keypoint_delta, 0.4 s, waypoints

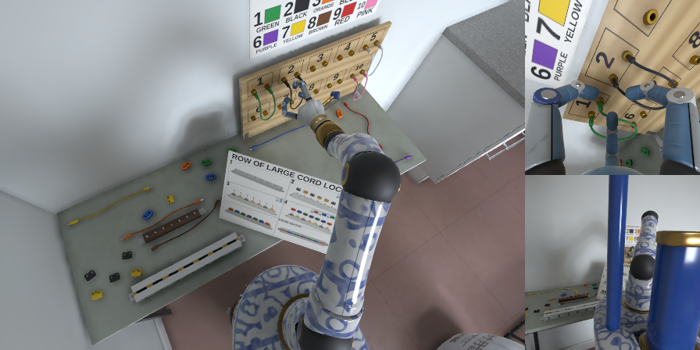R 133 719 625, -44 16 88, 6 99 -15, 41, tips 0 -29 133, 25 14 133, -25 14 133. Base. Camera 1016, 4 91 41, 100 -4 0

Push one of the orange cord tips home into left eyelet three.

R500498498499496501500505500t500500500i500500500m500500500 B500500500
